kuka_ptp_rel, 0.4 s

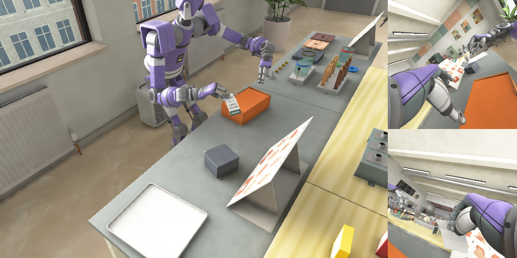R joints 35 13 12 115 82 -43 -42, 558 -166 215, 67 58 -46, 48 13 87, 0, tips 15 41 123, 23 53 125, 6 52 124, -10 43 55. L joints 72 49 -37 99 97 -47 -36, 571 121 184, 24 -43 -87, -46 74 -49, 88, tips 15 5 124, 23 -99 125, 7 -99 125, -10 -40 66. Torso joints 367. Base. Camera 1268 -1080 925, -57 54 -62, 71 70 -3

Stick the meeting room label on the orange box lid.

R: PTP_REL {A1 -2.06, A2 -1.26, A3 -14.28, A4 5.94, A5 -16.07, A6 9.61, A7 16.27}
L: PTP_REL {A1 -0.36, A2 -6.10, A3 0.86, A4 -6.54, A5 4.33, A6 0.27, A7 -10.42}
L: GRIP(88.2)
